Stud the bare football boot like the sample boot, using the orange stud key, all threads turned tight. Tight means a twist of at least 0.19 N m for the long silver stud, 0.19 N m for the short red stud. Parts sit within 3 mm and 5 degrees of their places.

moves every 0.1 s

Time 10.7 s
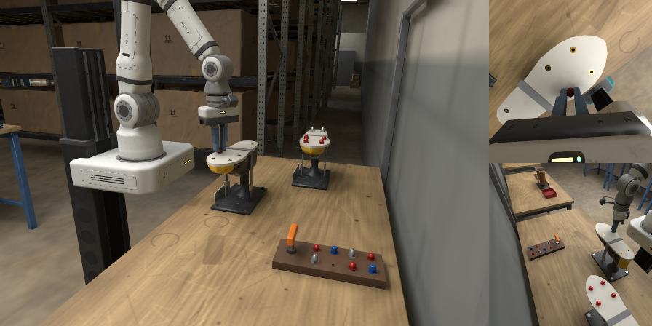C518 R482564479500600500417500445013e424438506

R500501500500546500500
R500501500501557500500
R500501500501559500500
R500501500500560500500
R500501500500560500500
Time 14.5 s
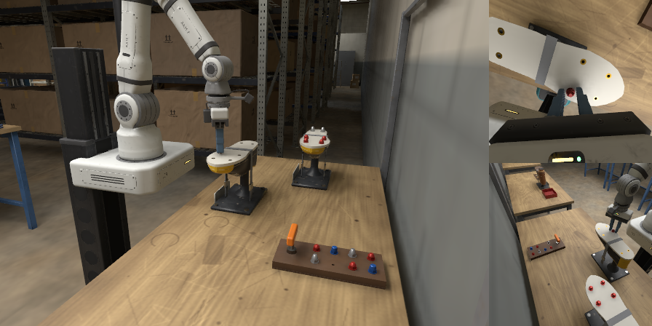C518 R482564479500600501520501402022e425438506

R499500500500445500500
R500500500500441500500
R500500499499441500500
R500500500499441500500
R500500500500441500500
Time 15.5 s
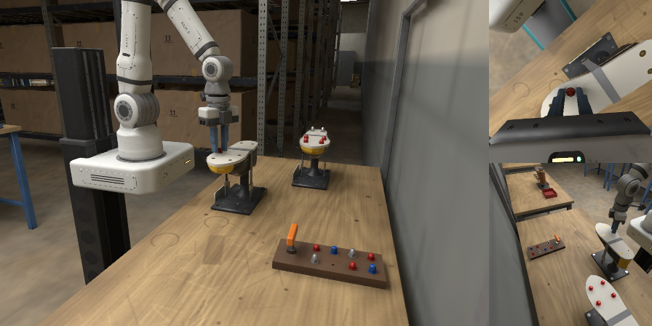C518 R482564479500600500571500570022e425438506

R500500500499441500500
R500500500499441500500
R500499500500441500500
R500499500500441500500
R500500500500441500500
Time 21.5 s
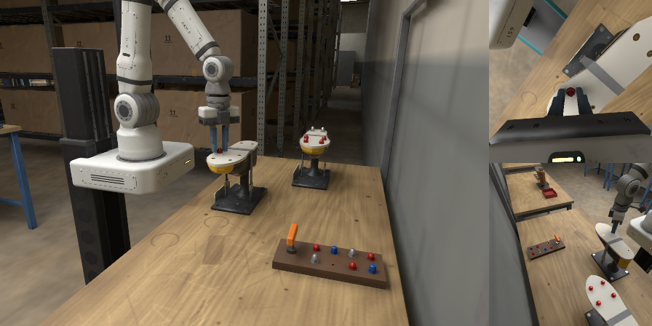C518 R482564479499600500585501553022e425438506

R500500500500441500500
R500500500500441500500
R500499500500441500500
R500499500500441500500
R500500500500441500500
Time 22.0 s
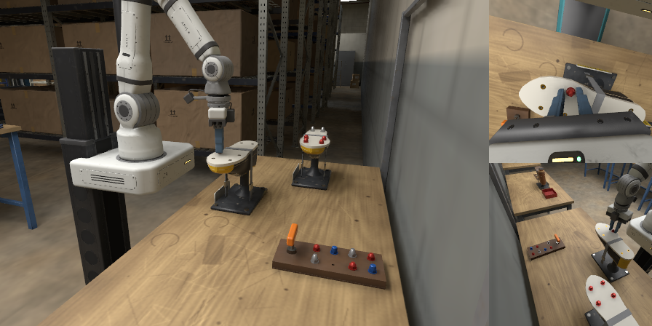C518 R482564479500600500492500600022e425438506

R500500500500441500500
R500500500500441500500
R500500500500441500500
R500500500500441500500
R500500500500441500500
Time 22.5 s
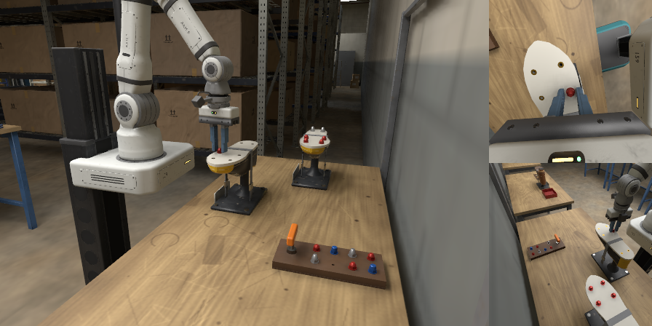C518 R482564479500600500408500539022e425438506

R500500500500441500500
R500500500500441499500
R500499500500443499478
R500499500500461500500
R500500500500483500500
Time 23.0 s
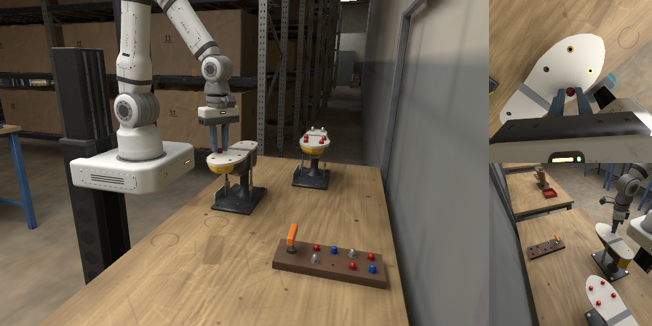C518 R482564479500600501416501446019e425438506

hold
hold
hold
R500500500500502500500
R500500500500520500500
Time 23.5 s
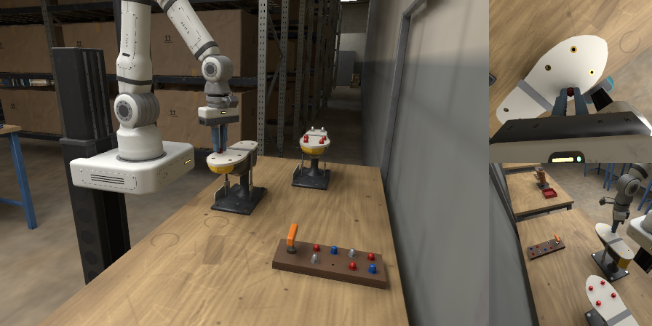C518 R482564479500600501418501443013e425438506

R500500500500543500500
R500500500500556500500
R500500500500558500500
R500500500500559500500
R500500500500559500500
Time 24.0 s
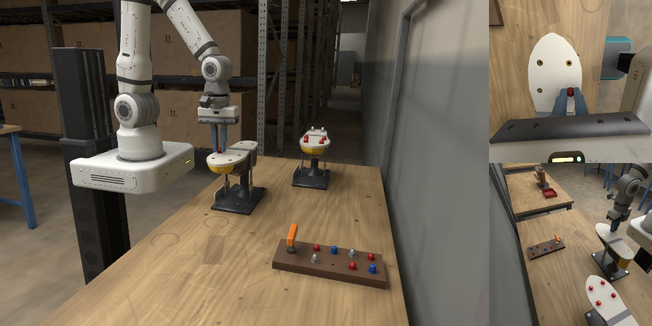C518 R482564479501600500406501534013e424438506

R500500500500559500500
R500500500500559500500
R500500500501559500500
R500500500501559500500
R500500499500559500500
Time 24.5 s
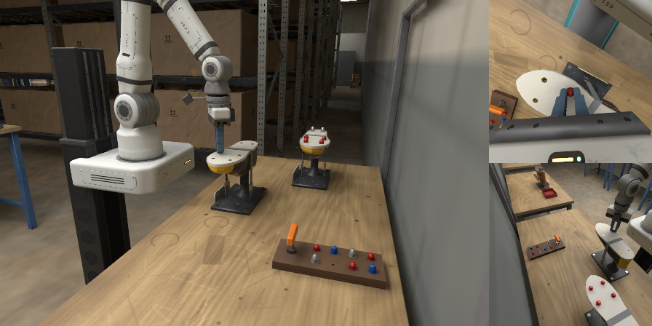C518 R482564479500600500476500597013e424438506

R500500499500559500500
R500500499500559500500
R500500499500559500500
R500500499500559500500
R500500499500559500500
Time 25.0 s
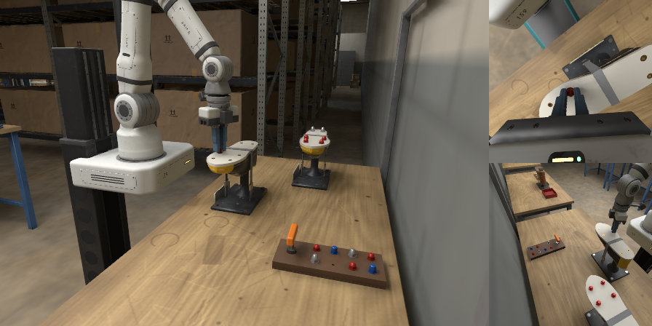C518 R482564479500600499575501566013e425438506

R500500499500559500500
R500500499500559500500
R500500499500559500500
R500500499500559500500
R500500499500560500500
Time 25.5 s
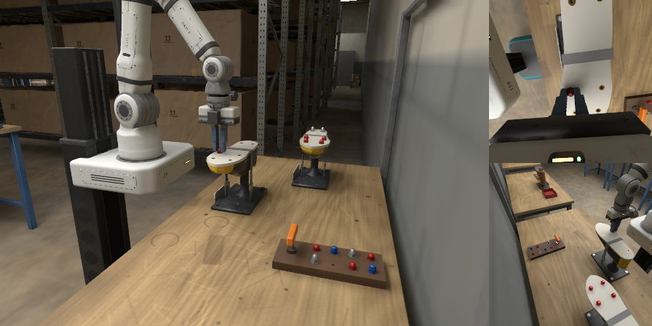C518 R482564479499600500593501464013e425438506

R500500499500560500500
R500500499500559500500
R500500500500557500500
R500500500500539500500
R500500500500517500500
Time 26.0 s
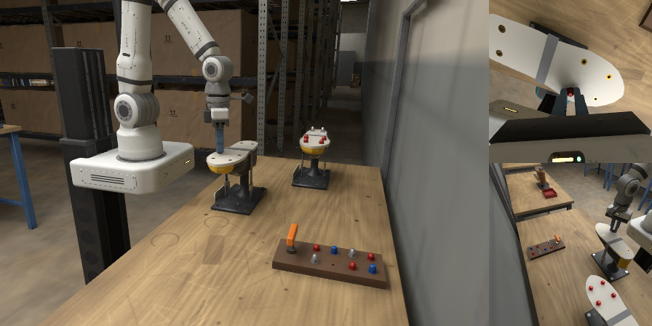C518 R482564479500600501511501401013e425438506

hold
hold
R500500500500499500510
R500500500500499500509
hold
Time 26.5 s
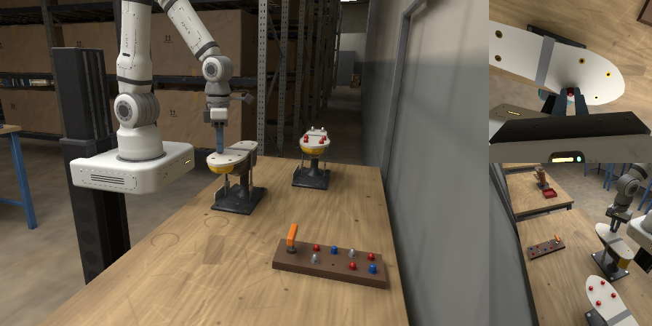C518 R482564479500600501508501400017e425438506

hold
R500500500500499500500
R500500500500481500500
R500500500500457500500
R500500500500444500500
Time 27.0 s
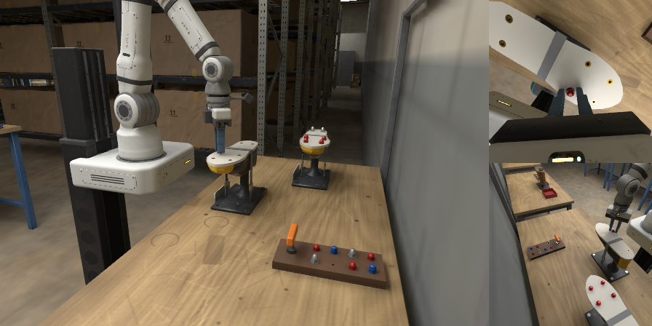C518 R482564479500600501538501407022e425438506

R500500500500442500500
R499500500500441500500
R499500500500441500500
R500500500500441500500
R500500500500441500500
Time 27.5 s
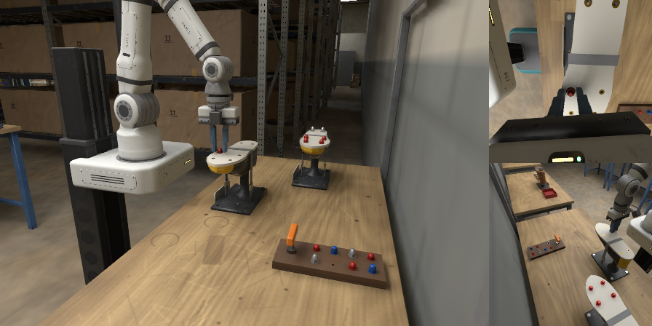C518 R482564479499600500600501490022e425438506

R500500500500441500500
R500499500500441500500
R500499500500441500500
R500500499500441500500
R500500499500441500500
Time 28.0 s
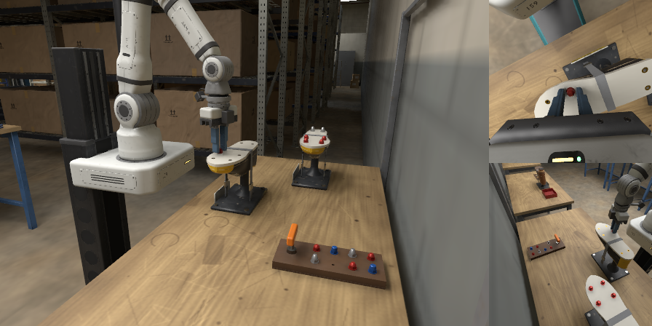C518 R482564479500600500563501577022e425438506

R500500500500441500500
R500500500500441500500
R500500500500441500500
R500500500500441500500
R500500500500441500500
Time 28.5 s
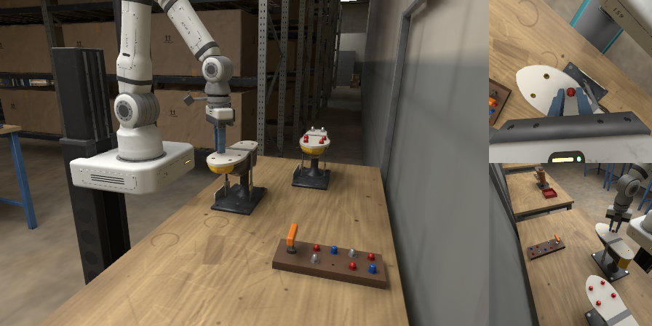C518 R482564479500600500451500587022e425438506

R500500500500441500500
R500500500500441500500
R500500500500441499500
R500499500500441499500
R500499500499441500500
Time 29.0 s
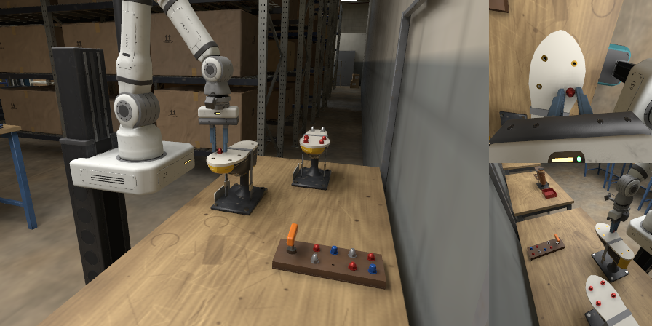C518 R482564479501600501400501497022e425438506

R500500500499443500478
R500500500500461500500
R500500500500484500500
hold
R500500500500501500500
